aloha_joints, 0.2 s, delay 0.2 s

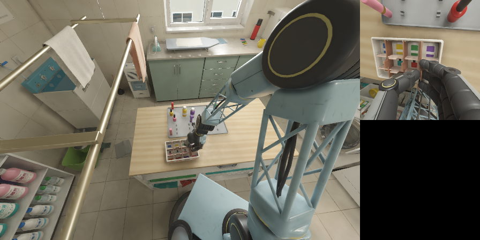R joints -33 28 13 135 17 17 79, 351 358 94, -11 15 -98, 62 -76 -19, 0, tips 0 -11 176, 30 6 177, 0 11 179, -30 7 176. Torso joints 551. Base. Head 31 53. Camera 4 242 874, 51 31 -80, 51 -86 0
[-0.579, 0.495, 0.221, 2.352, 0.297, 0.288, 1.379, 0.00, 0.000, -0.011, 0.176, 0.030, 0.006, 0.177, 0.000, 0.011, 0.179, -0.030, 0.007, 0.176, 0.551, 0.000, 0.000, 0.000, 0.539, 0.930]

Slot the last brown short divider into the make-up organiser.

[-0.574, 0.511, 0.229, 2.362, 0.300, 0.250, 1.369, 0.00, 0.000, -0.003, 0.172, 0.030, 0.007, 0.177, 0.000, 0.000, 0.174, -0.030, 0.006, 0.177, 0.551, 0.000, 0.000, 0.000, 0.537, 0.929]
